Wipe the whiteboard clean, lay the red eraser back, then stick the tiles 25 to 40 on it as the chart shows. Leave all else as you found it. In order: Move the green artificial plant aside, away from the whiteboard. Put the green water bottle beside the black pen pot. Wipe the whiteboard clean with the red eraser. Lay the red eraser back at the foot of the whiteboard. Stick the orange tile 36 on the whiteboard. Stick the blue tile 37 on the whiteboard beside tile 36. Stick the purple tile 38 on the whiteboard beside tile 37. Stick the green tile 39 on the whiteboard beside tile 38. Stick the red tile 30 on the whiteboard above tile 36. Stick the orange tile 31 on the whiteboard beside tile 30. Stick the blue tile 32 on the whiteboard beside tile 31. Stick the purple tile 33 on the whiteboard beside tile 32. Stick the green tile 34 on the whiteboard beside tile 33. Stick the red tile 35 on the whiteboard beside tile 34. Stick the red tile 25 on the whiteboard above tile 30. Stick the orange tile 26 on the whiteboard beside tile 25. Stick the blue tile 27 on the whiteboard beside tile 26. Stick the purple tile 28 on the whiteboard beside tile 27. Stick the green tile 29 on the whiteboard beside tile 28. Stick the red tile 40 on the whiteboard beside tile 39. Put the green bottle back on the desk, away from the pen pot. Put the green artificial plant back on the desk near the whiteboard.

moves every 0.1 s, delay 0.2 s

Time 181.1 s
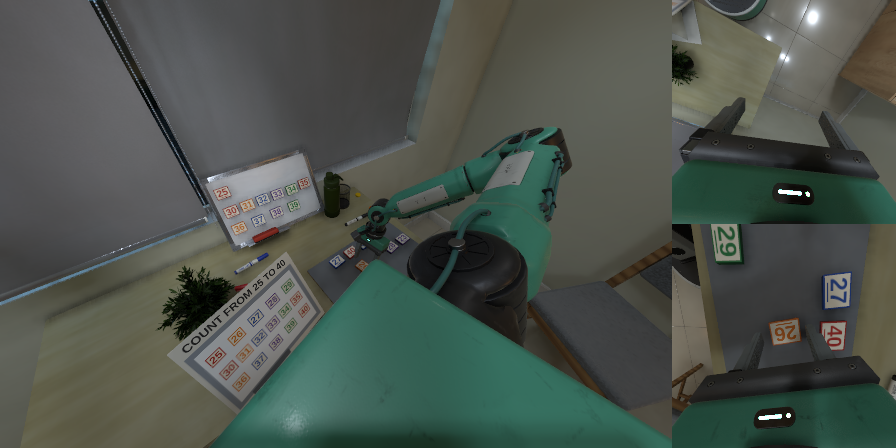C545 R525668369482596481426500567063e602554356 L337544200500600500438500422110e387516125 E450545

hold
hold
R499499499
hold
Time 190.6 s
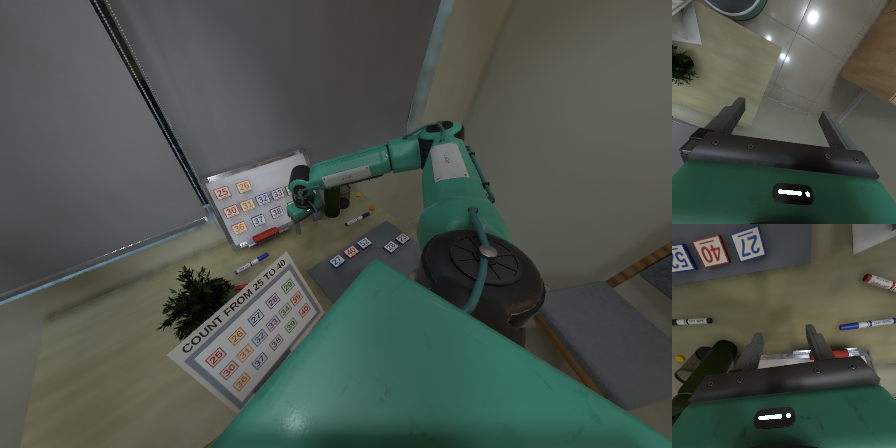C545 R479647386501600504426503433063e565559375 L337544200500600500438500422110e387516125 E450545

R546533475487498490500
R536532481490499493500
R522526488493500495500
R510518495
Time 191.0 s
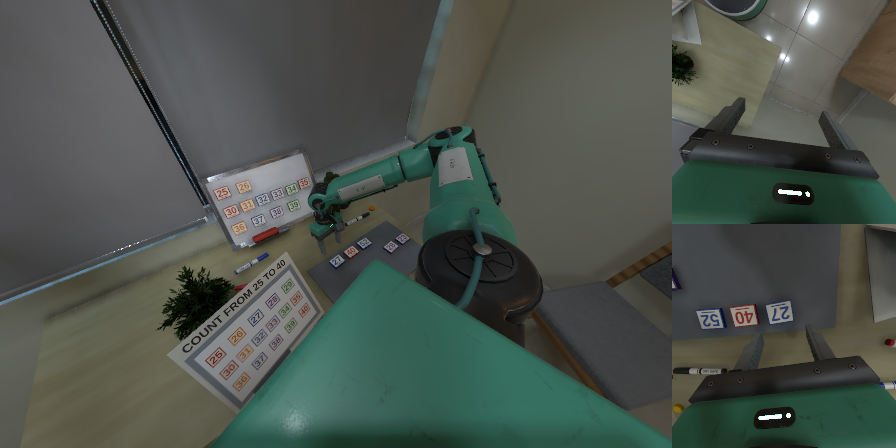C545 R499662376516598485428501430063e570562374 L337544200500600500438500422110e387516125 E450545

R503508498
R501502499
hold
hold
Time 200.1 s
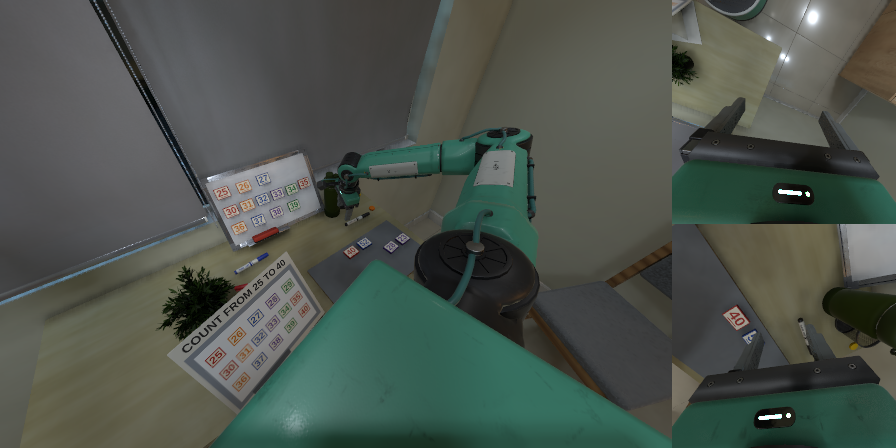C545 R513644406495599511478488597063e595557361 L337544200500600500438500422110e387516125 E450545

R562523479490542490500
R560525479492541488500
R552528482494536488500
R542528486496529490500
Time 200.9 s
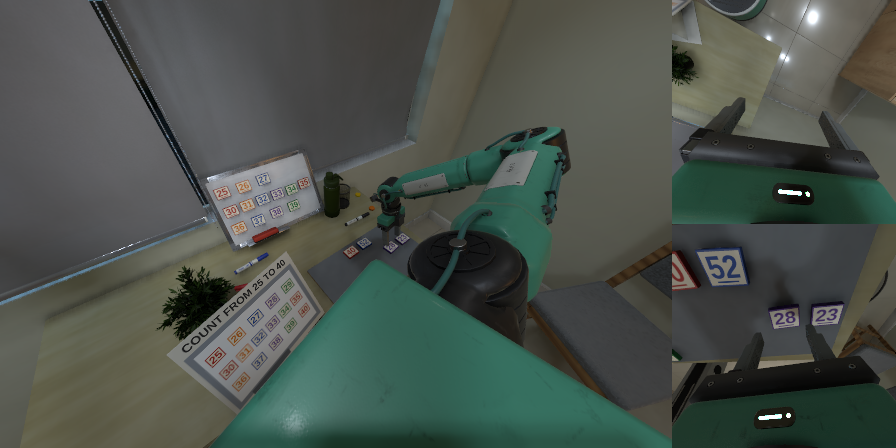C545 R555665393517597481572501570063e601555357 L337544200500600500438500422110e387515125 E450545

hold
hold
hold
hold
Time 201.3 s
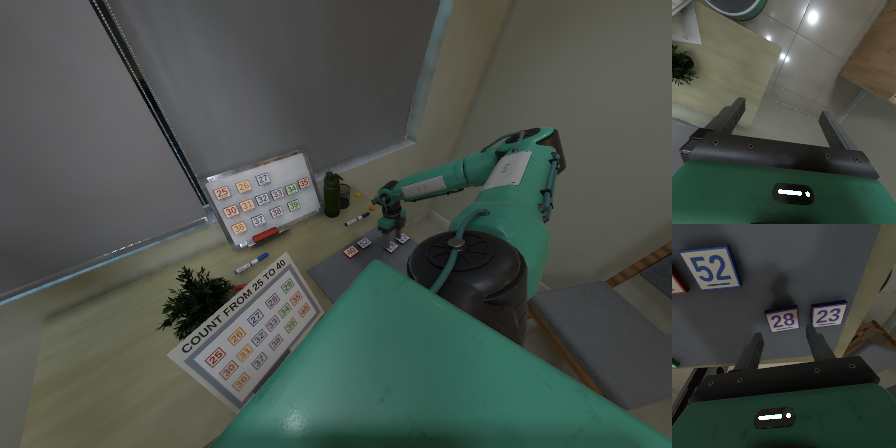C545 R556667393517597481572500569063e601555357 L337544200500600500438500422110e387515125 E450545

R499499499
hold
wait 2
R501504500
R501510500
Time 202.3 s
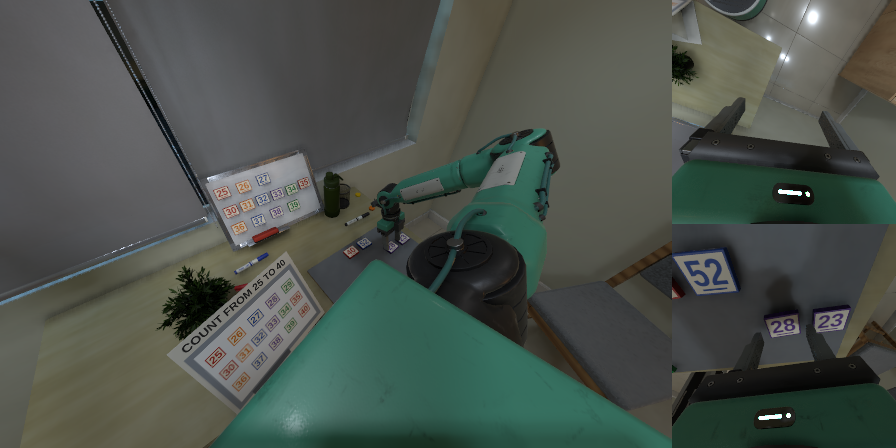C545 R555672393518597481572500569063e597557359 L337544200500600500438500422110e387515125 E450545

R500502499
hold
hold
R501499499500500500479
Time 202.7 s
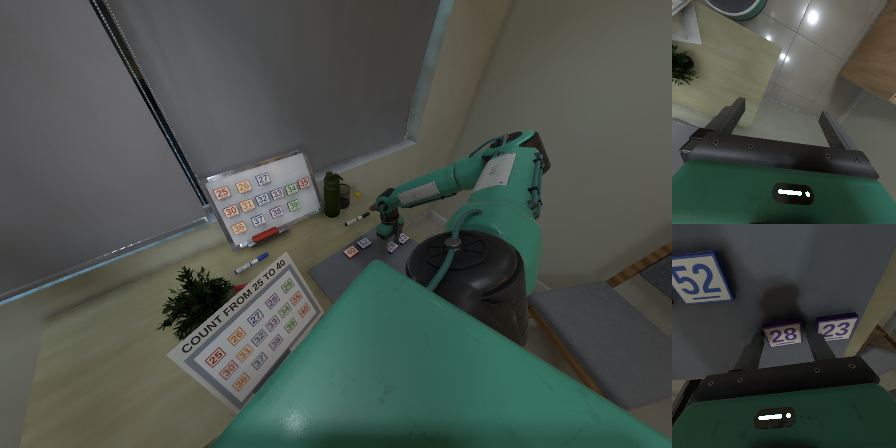C545 R556675393518597481572500569063e597558360 L337544200500600500438500422110e387515125 E450545

hold
hold
hold
hold
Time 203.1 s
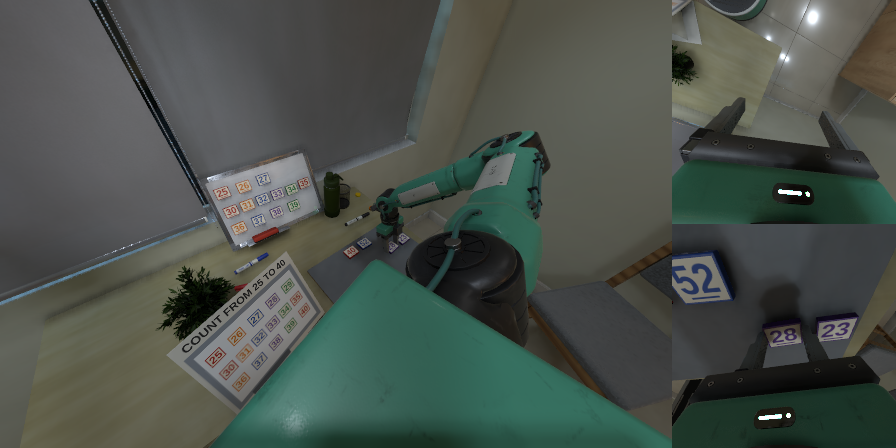C545 R556675393518597481572500569051e597558360 L337544200500600500438500422110e387515125 E450545

hold
R499492499500499500500
R497485499501499501500
R486477503503500502500
R473472508506501504500
R457474514509501507500
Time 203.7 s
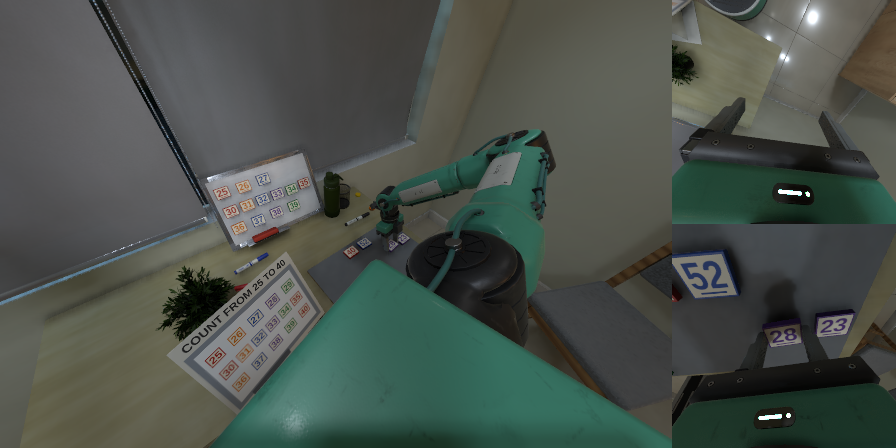C545 R553670394517597483572499570051e599556358 L337544200500600500438500422110e387515125 E450545

R446479519511502509500
R440480522513502510500
R441478522513502510500
R442476522513502511500
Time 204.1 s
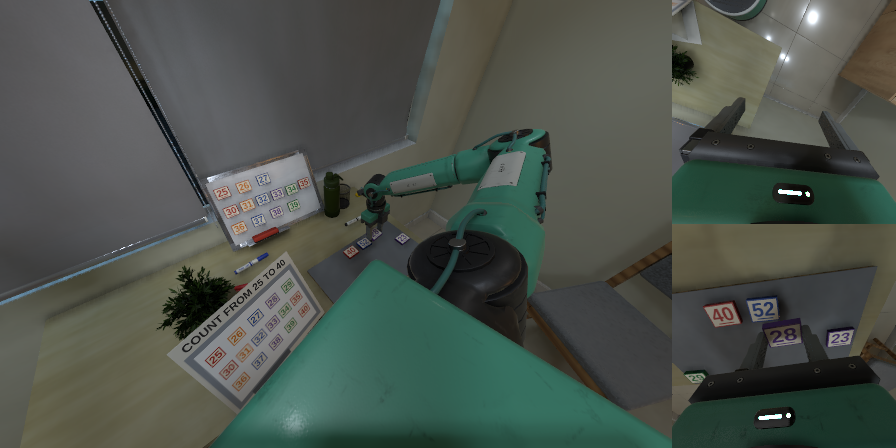C545 R531660401504600499574498568051e596557360 L337544200500600500438500422110e387515125 E450545

R444474523513502511500e483502513
R445472524513502510500e481500514
R445470526513502510500
R446470526513502510500
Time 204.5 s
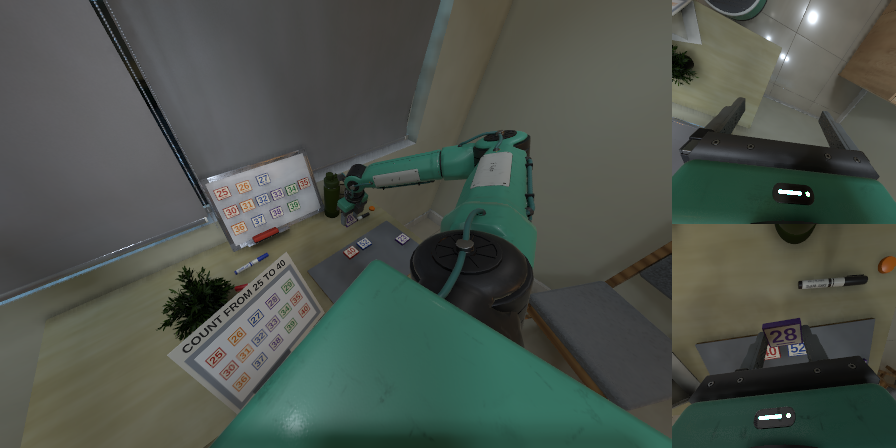C545 R506649411489598517576497565051e589559365 L337545200500600500438499422110e387516125 E450545

R448470526512502510500
R448470527512501510500
R448470529512501510500
R448471531512502510500e466502514
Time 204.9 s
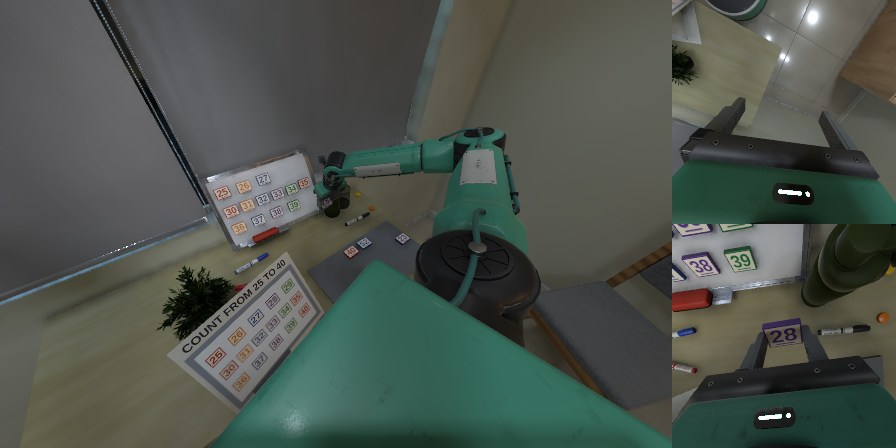C545 R482636422475591535578498562051e578560370 L337544200500600500438500422110e387516125 E450545

R449473532512502510500e465500513
R449477534512501510500
R450482536511501509500
R457491535509501507500
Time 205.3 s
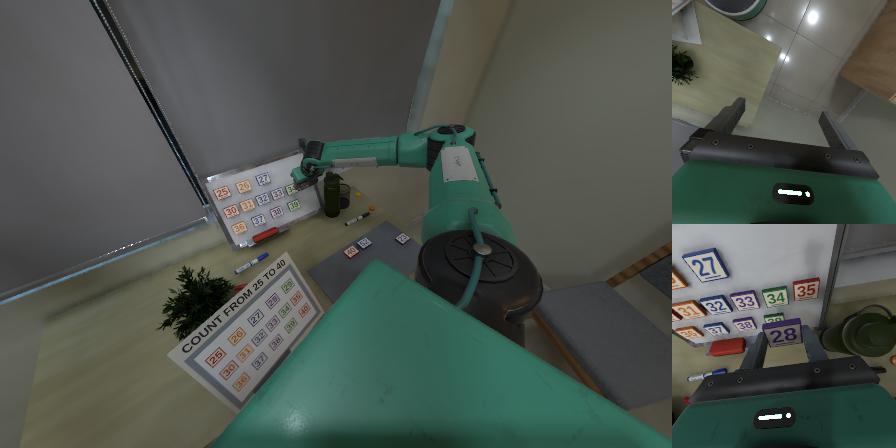C545 R459625436463579549580499560051e563561376 L337544200500600500438500422110e387516125 E450545

R465499532506501505500
R478504523504500503500
R489505514502500501500
R498504506
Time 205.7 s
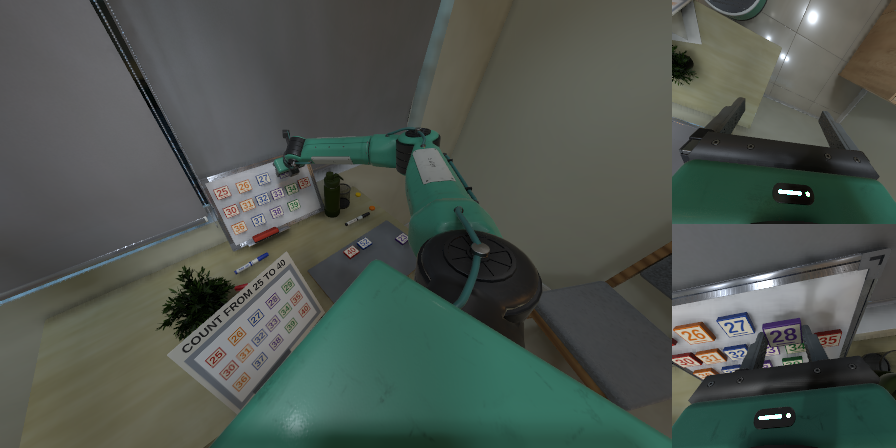C545 R443624449458571557580500560051e548565378 L337544200500600500438500422110e387516125 E450545

R501501501
hold
hold
hold
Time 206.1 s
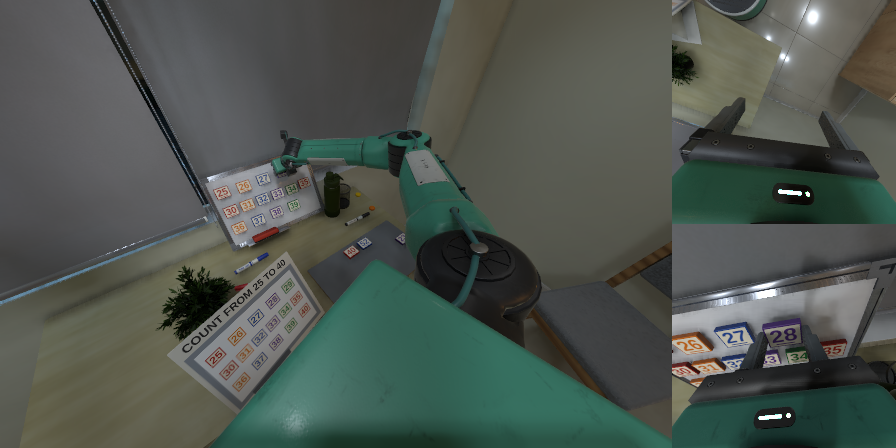C545 R442625451458571557580500559051e546565378 L337544200500600500438500422110e387516125 E450545

hold
R502499499
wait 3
R500500502
R499501505
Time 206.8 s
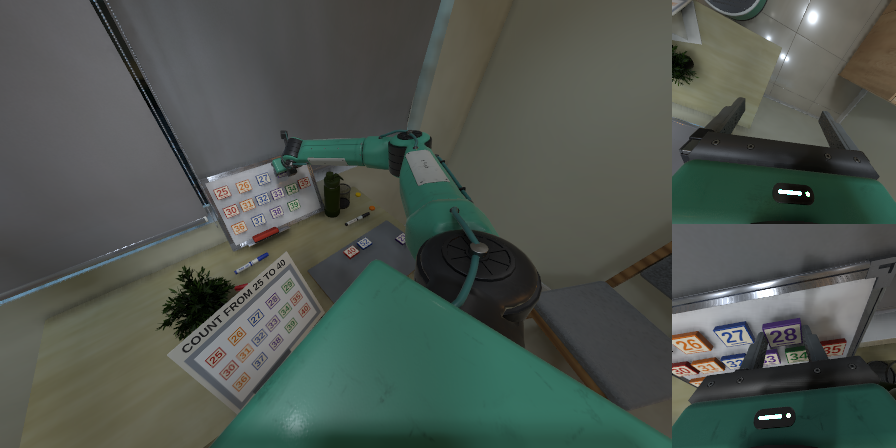C545 R442625451458571557580500559051e546565378 L337544200500600500438500422110e387516125 E450545

R498502505
R497502505e489498501
R498501503e491499501
R500499501500500501510
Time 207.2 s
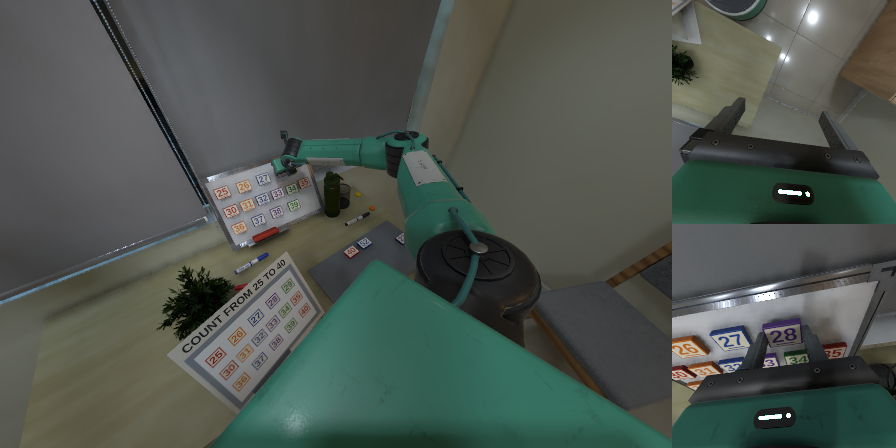C545 R441626453458571557580500559051e543565378 L337544200500600500438500422110e387516125 E450545

R501500499500500500509
hold
hold
hold
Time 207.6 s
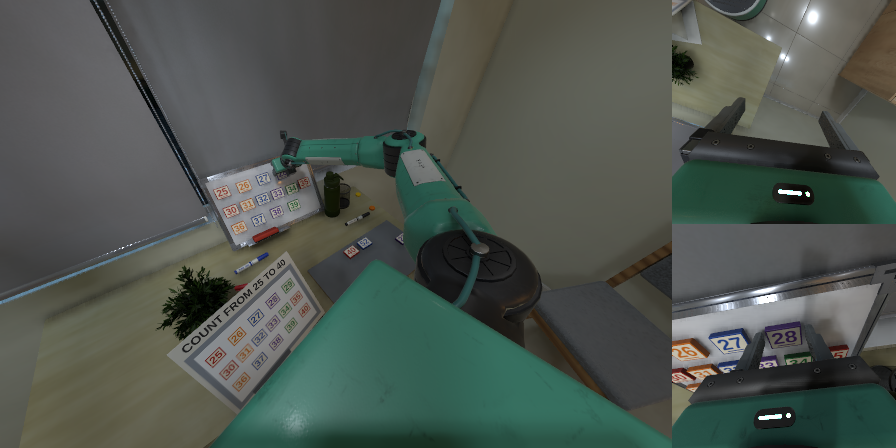C545 R440626454458571557580500559060e543565378 L337544200500600500438500422110e387515125 E450545

hold
R502497498
R504495496
R507493492
R510492486500500500503
R517492474498500499500
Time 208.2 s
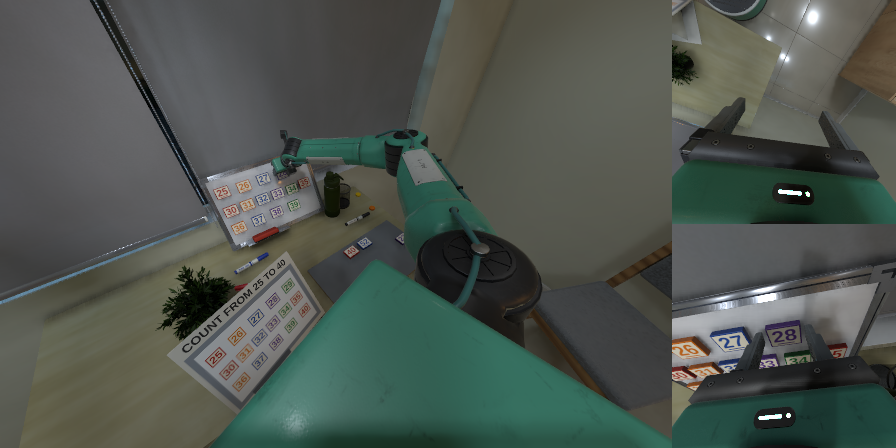C545 R442625452458571557581500559060e545565378 L337544200500600500438500422110e387515125 E450545

R525495461495500497500
R531501450492500495500
R533507443490500493500e532493493
R534513440488500491500e528491493
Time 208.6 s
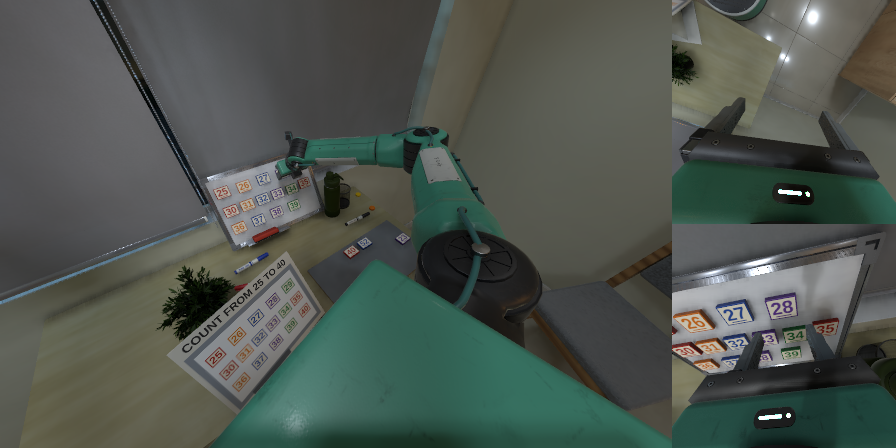C545 R452623437461576552581500559063e559562377 L337544199500600500438500422110e387515125 E450545

R534515440487499491500
R534517440487499491500
R534518440487499490500
R534518440487500490500
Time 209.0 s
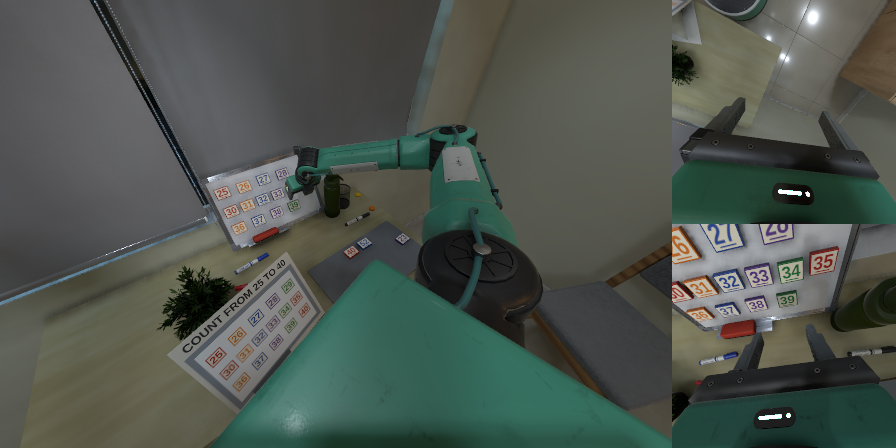C545 R467630412472588538580500560063e571560373 L337544200500600500438500422110e387516125 E450545

R534518439486500490500
R533519439486499490500
R533519440487499491500
R534520440487500491500e511499495
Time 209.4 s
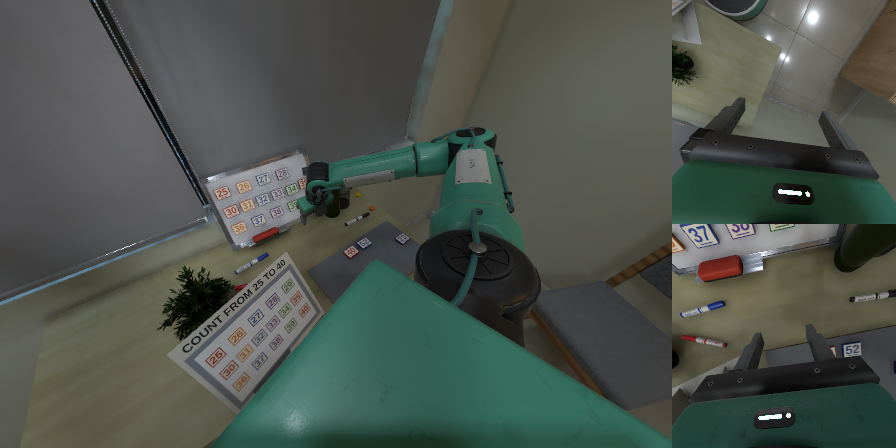C545 R481638386485597521580499560063e579560370 L337544200500600500438500422110e387516125 E450545

R534520440486500490500e507498497
R533521440486499490500
R533522440487499491500
R533524441487500491500
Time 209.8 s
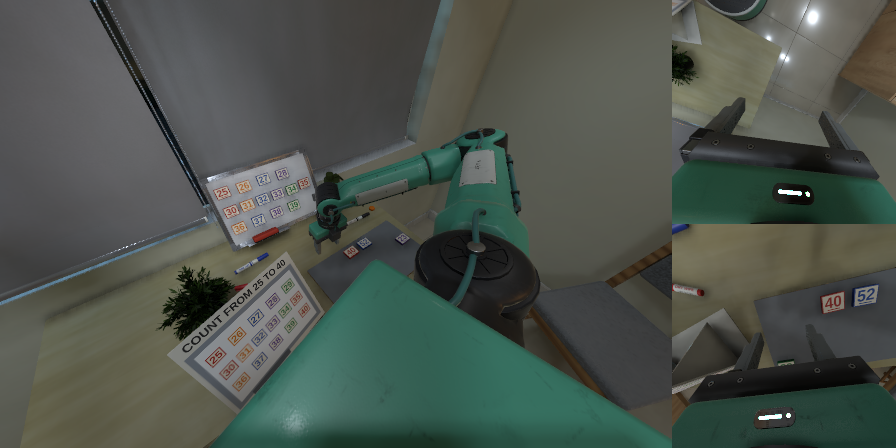C545 R496647361499600502579500561063e583560368 L337544200500600500438500422110e387516125 E450545

R531526444487500491500
R527528451488499492500
R522528461491499494500
R514524476495500496500
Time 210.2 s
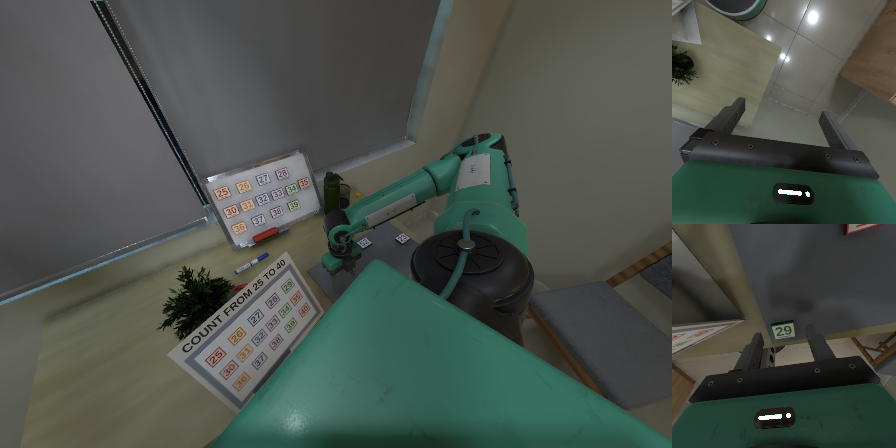C545 R509658338512598485579500562063e583564368 L337544200500600500438500422110e387516125 E450545

R506517489
R503509496499500500500
R501502499499500500500
hold
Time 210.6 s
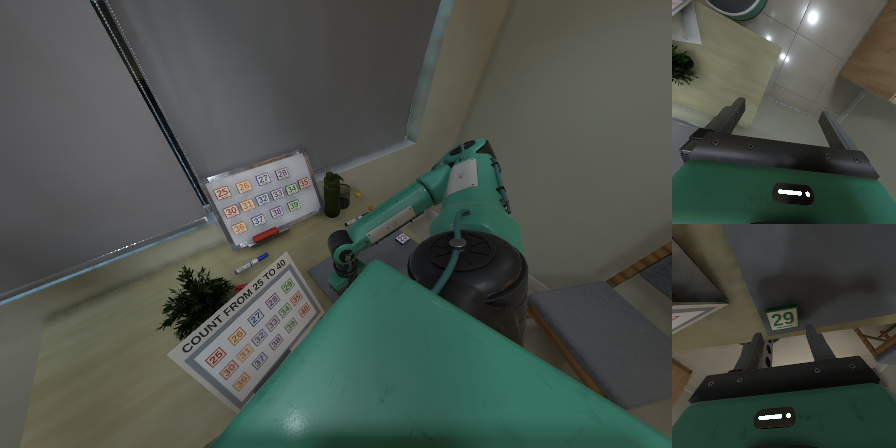C545 R513666331515597480579500562063e581567369 L337544200500600500438500422110e387516125 E450545

hold
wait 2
R501503499
R501507499
R501513499
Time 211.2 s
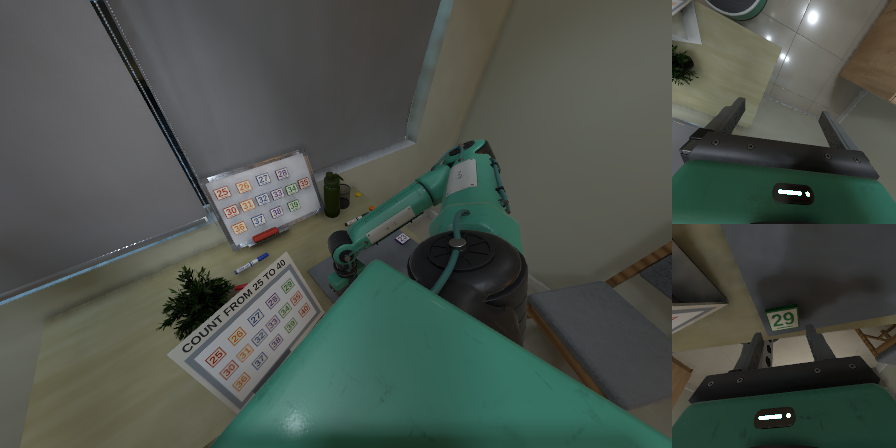C545 R513667331516597480579500562063e580567369 L337544200500600500438500422110e387516125 E450545

R501517499e490505504
R501516499
R501512500
R501508499
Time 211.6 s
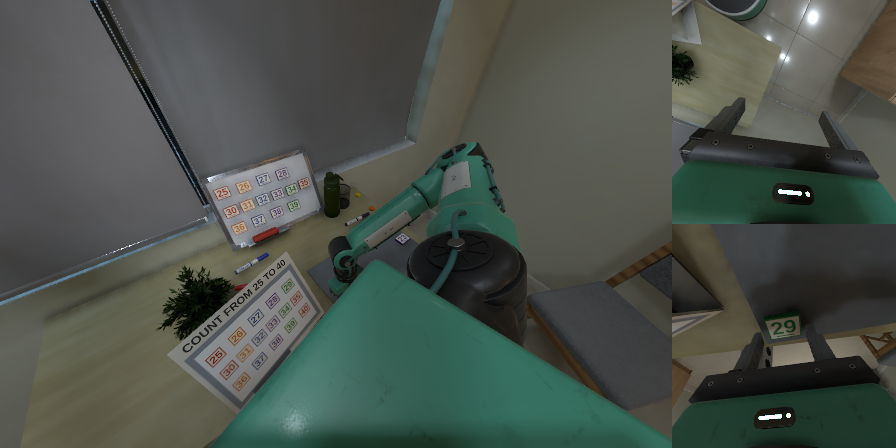C545 R513674331516597480579500562063e577570370 L337544200500600500438500422110e387516125 E450545

R501504500
hold
hold
R501499499500500500479
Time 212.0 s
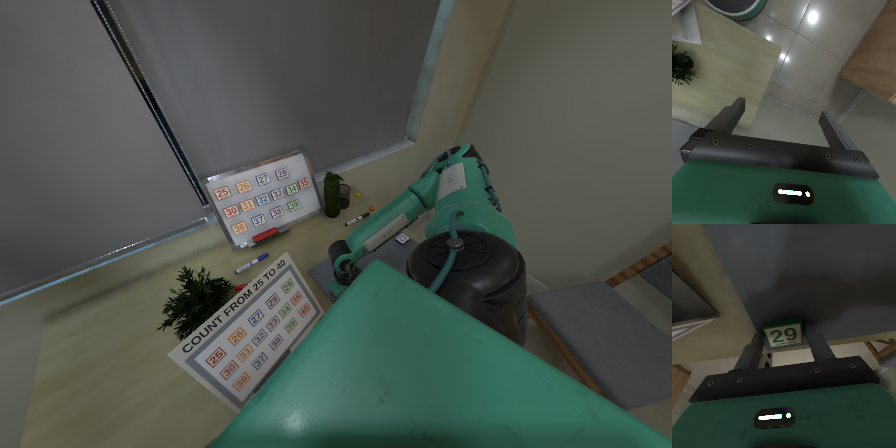C545 R513676331516597480579500562063e576571370 L337545200500600500438500422110e387516125 E450545

hold
hold
hold
hold
hold
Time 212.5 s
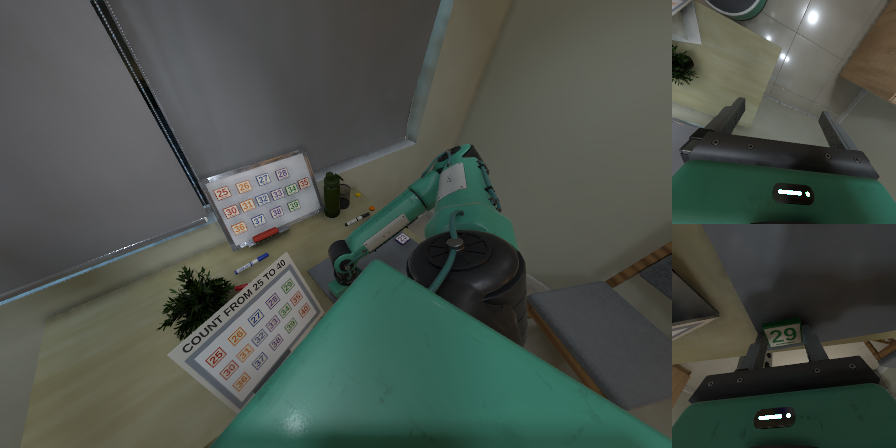C545 R513676331516597480579500562051e576571370 L337545200500600500438500422110e387516125 E450545

R500493500
R499485502
R495476511502501501500
R490469523504501503500
R484469538506500505500
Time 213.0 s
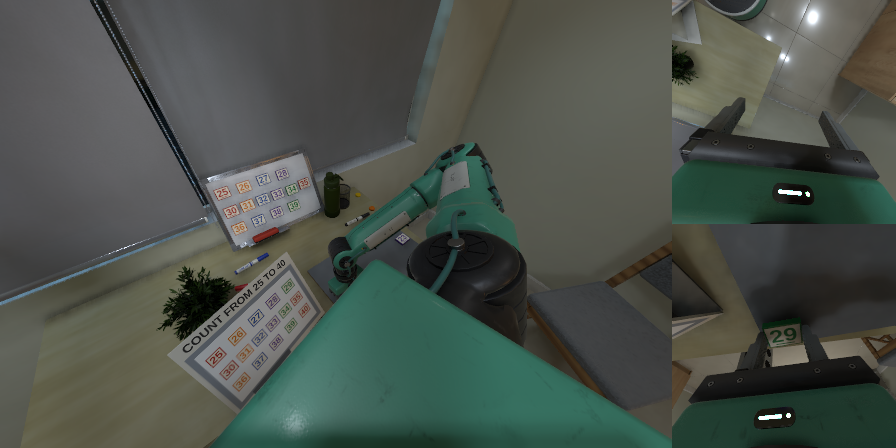C545 R512670333515597481579500561051e579568369 L337545200500600500438500422110e387516125 E450545

R478474550508500507500
R475477556509501508500
R475478558511501508500
R476478558511500509500
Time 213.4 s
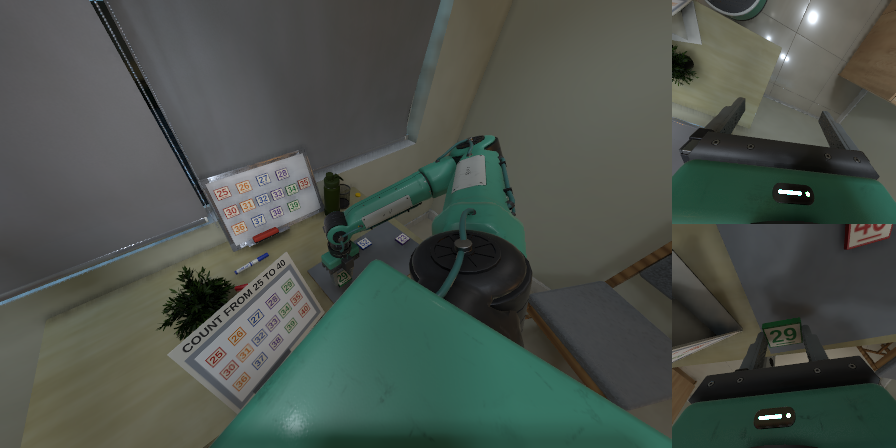C545 R503658353505599491579501561051e583563368 L337545200500600500438500422110e387516125 E450545

R477478557511500509500
R478477557512501509500e495494503
R477476558512501509500
R477476558512500509500
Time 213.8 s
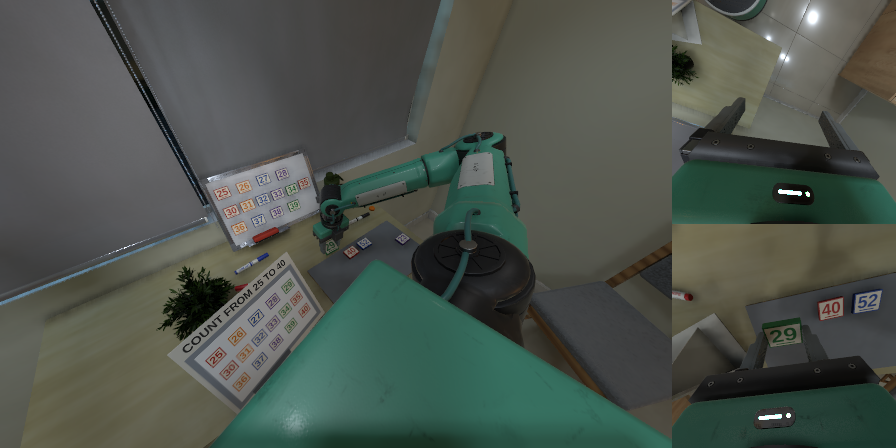C545 R492649378492599507580502560051e583561368 L337544200500600500438500422110e387516125 E450545

R478476558512500509500
R479475558513501509500
R479475557513501509500
R479476558513501509500
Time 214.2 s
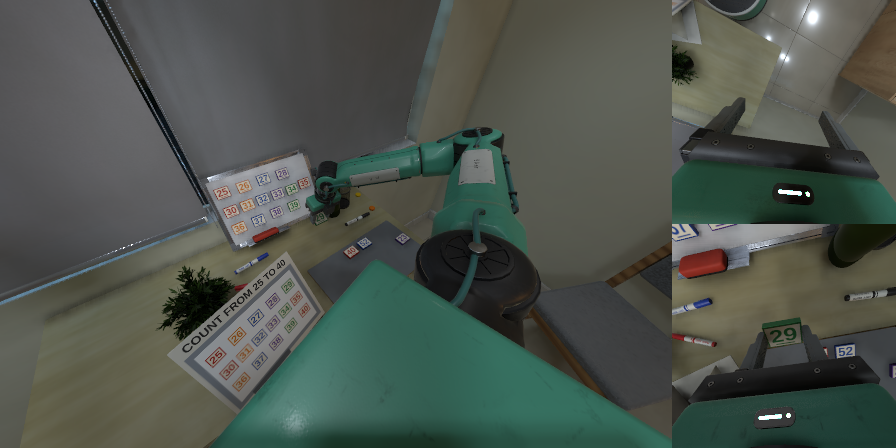C545 R481638404479595524580502560051e580560370 L337544200500600500438500422110e387516125 E450545

R480476559513501509500e485497507
R480477559513501509500
R481479560513501508500
R481483560512501507500
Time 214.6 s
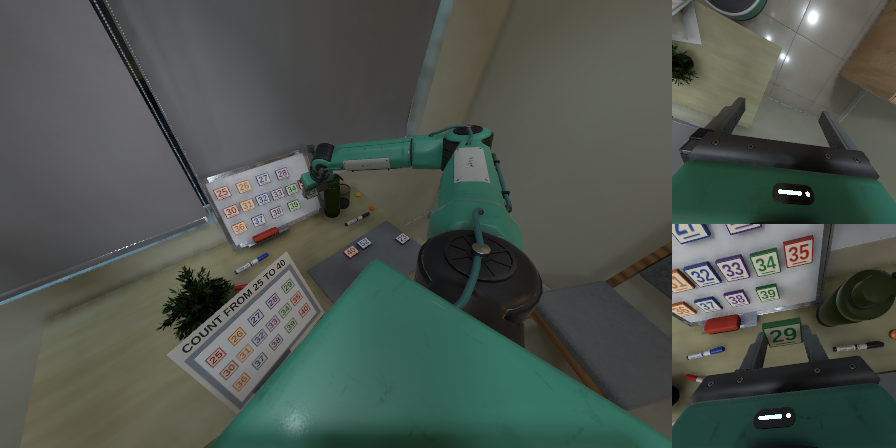C545 R472628430467585541580502560051e573559372 L337544200500600500438500422110e387516125 E450545

R480486559512500507500
R481494553510500506500
R483501544508501504500
R487505529
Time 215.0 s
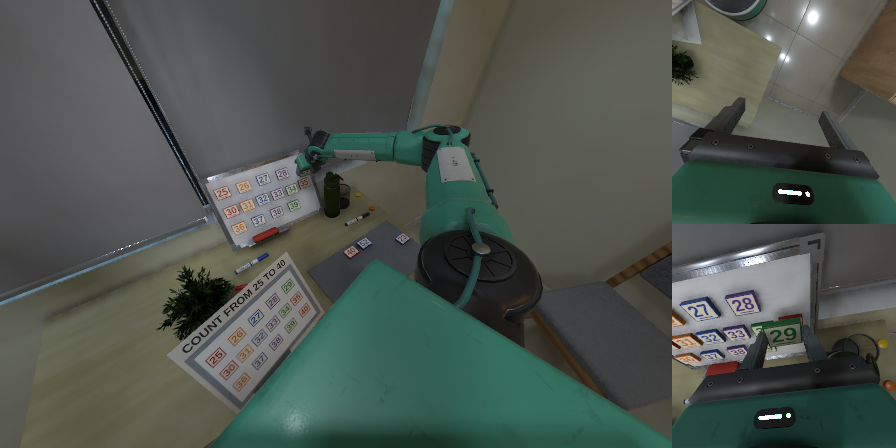C545 R463622455459574554580501560051e562562376 L337544200500600500438500422110e387516125 E450545

R492506515
R496504505
hold
hold
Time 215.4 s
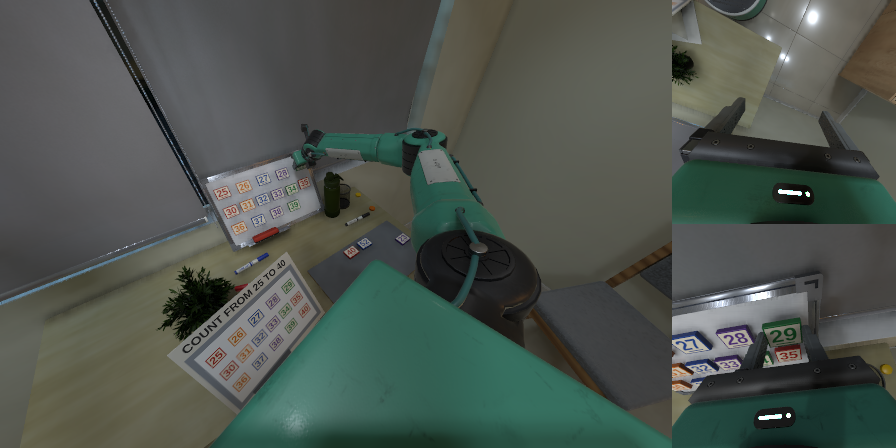C545 R459625464459571557581500559051e554565377 L337544199500600500438500422110e387516125 E450545

hold
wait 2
R499500501
R498502504
R497503505e488500502
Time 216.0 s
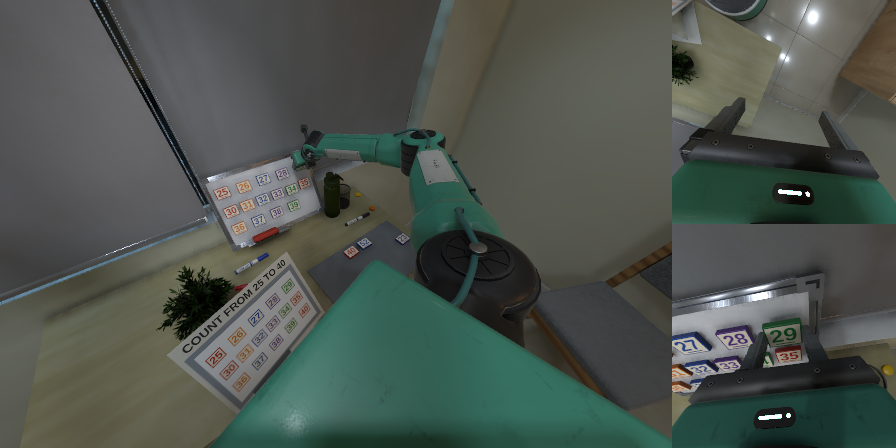C545 R458625464459571557581500559051e553565377 L337544200500600500438500422110e387516125 E450545

R497503504501500500500
R498501502
R500500501500500500510
R501499500500500501509
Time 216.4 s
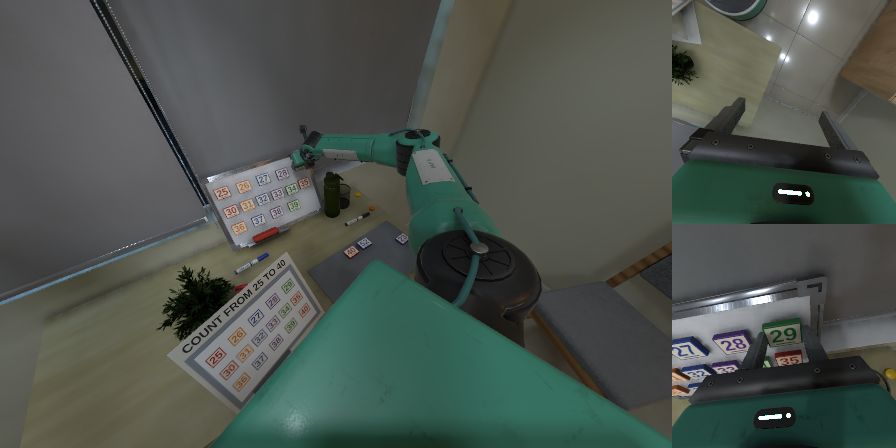C545 R457626466459571557581500559051e550565378 L337544200500600500438500422110e387516125 E450545

hold
R501499499500500500500
hold
hold
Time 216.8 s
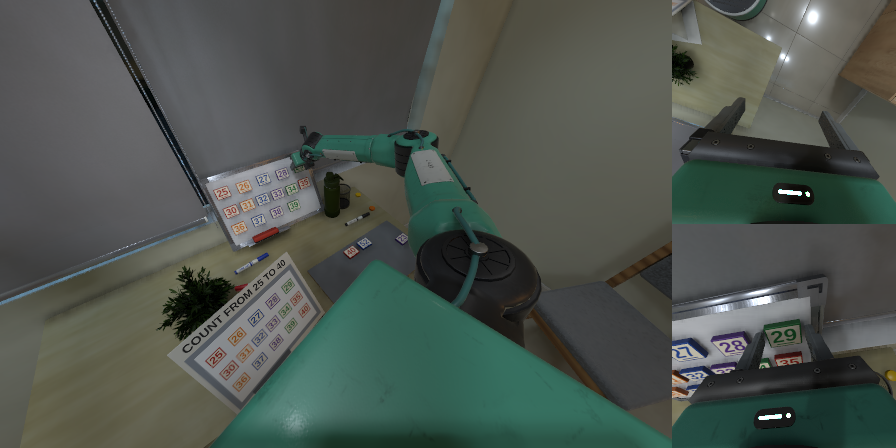C545 R457627466459571557581500559060e550565378 L337544200500600500438500422110e387516125 E450545

hold
hold
R501498499
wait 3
R502497497
R504496495
R506494492
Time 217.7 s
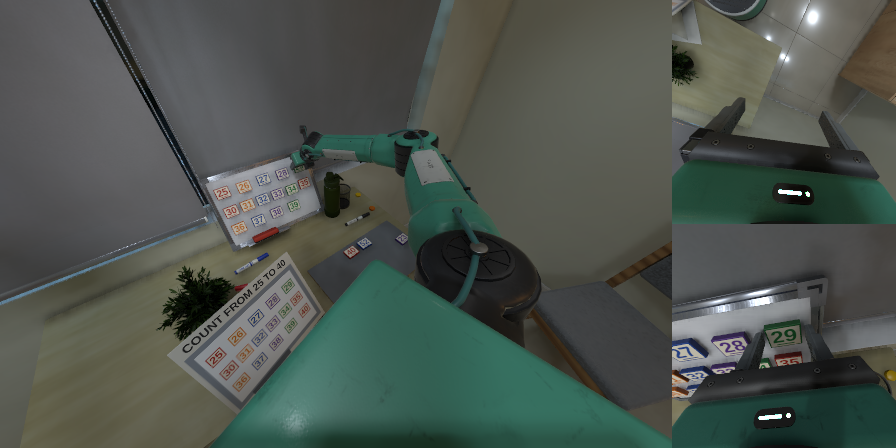C545 R457626466459571557581500559060e550565378 L337544200500600500438500422110e387516125 E450545

R508493488501499499500
R511497476502496491500
R514505464503491481492
R516517455504484471500
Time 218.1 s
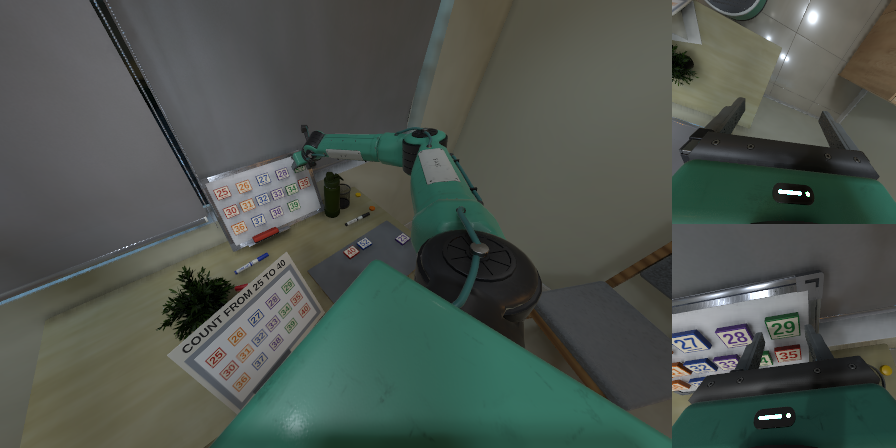C545 R460625460461572557579495561060e556563377 L337544200500600500438500422110e387516125 E450545

R519527450504479464500
R524531448503478462500e501495500
R529530449501478462500
R533526450498478464500
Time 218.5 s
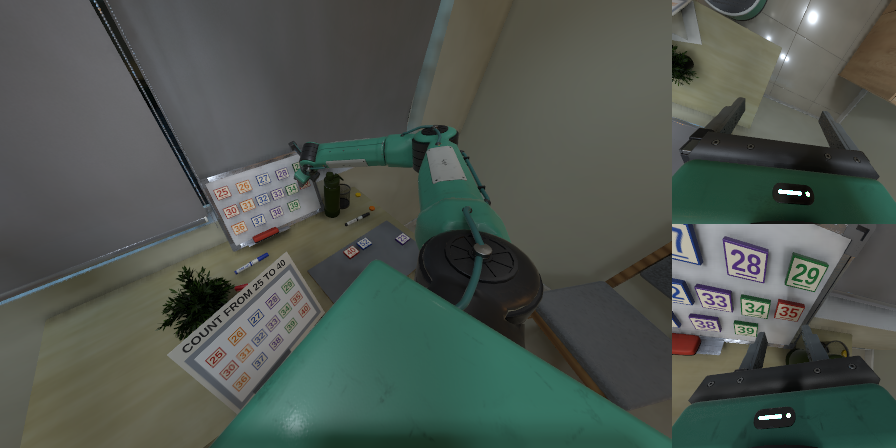C545 R469635440483582555548458577052e560561376 L337544200500600500438500422110e387516125 E450545

R536525449496479465500
R538524450495480466500
R539522451493480468500e499501500
R541521453491481469500e499501500
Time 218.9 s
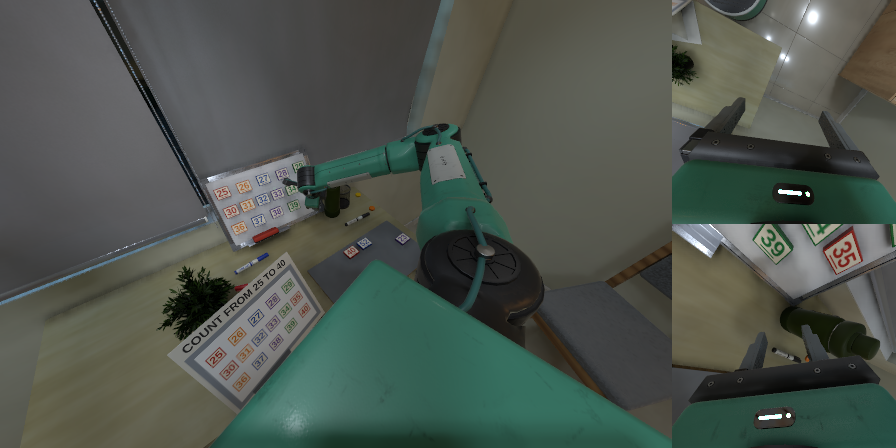C545 R484646419510585552495448585052e562561376 L337544200500600500438500422110e387516125 E450545

R543520454490482469500e497501501
R544521454489482470500e496504501
R544520457488483472500e494505501
R540522464489487475500e493509501
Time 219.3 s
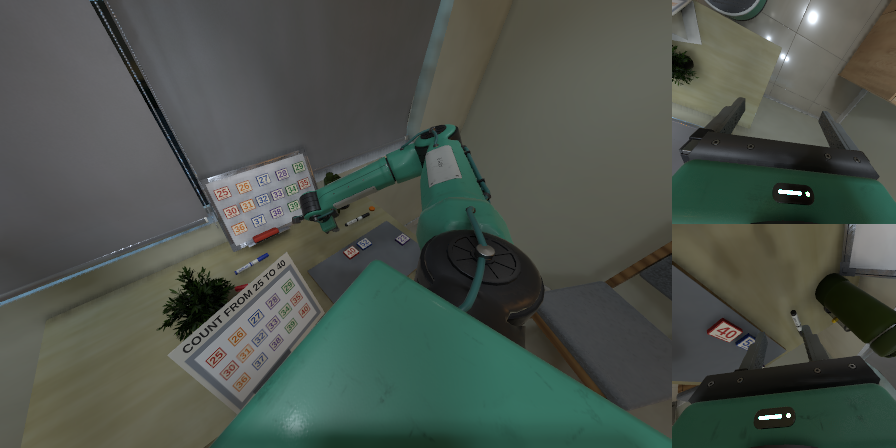C545 R502655399534581548452471583052e562561376 L337544200500600500438500422110e387516125 E450545

R532523472490490480500e489510502
R520521483493494488500e489508502
R508515493497497495500
R503508498
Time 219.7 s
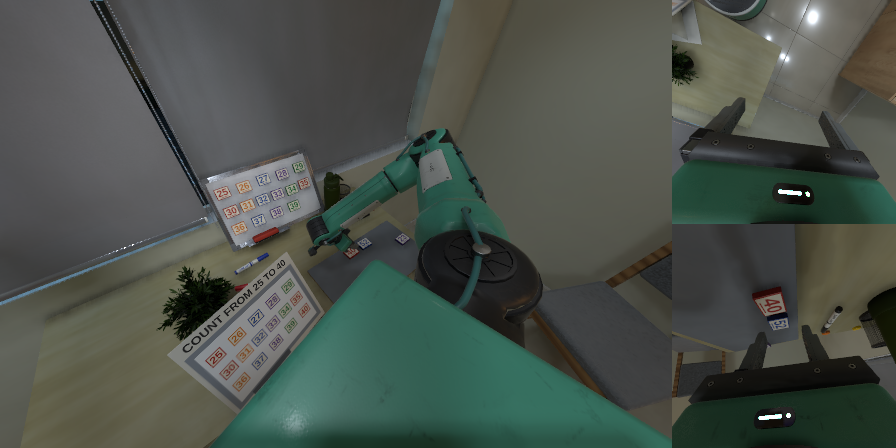C545 R515664388549575544435498576052e559565376 L337544200500600500438500422110e387516125 E450545

R502502499
R501499499
hold
hold
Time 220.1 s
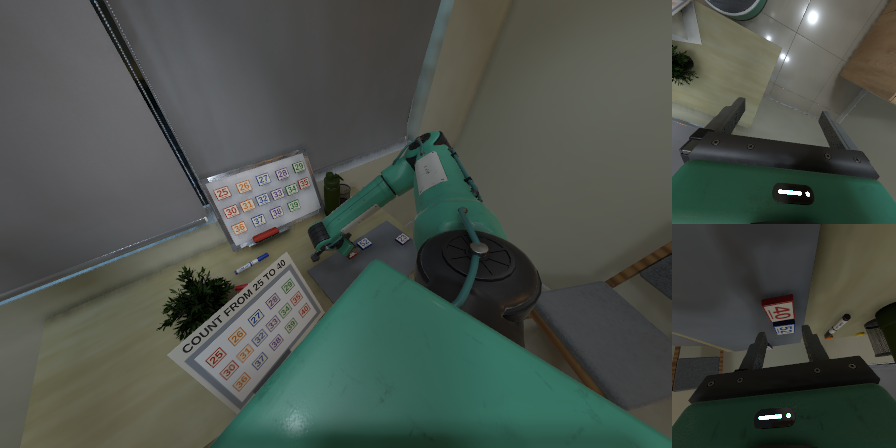C545 R516667387550574544434500575052e558566376 L337544200500600500438500422110e387516125 E450545

hold
R500500500
R500500501
hold
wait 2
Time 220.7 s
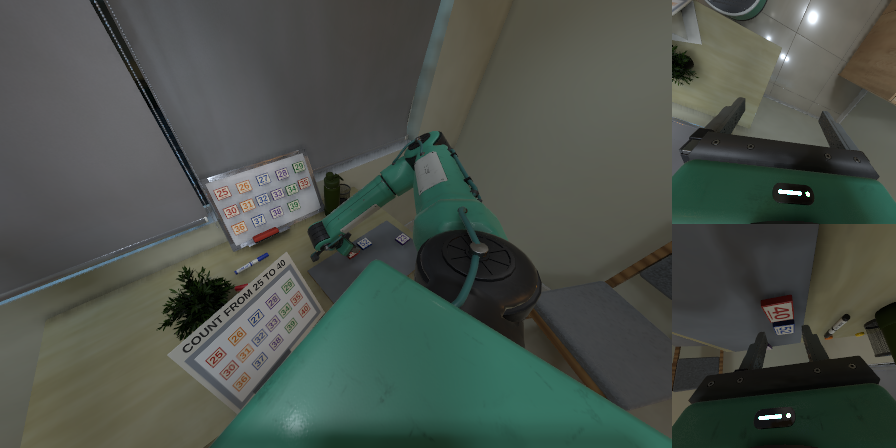C545 R516667388550574544434500575052e558566376 L337544200500600500438500422110e387516125 E450545

R501505498
R501511498
R501516499
R501518499500501500500
R501513499
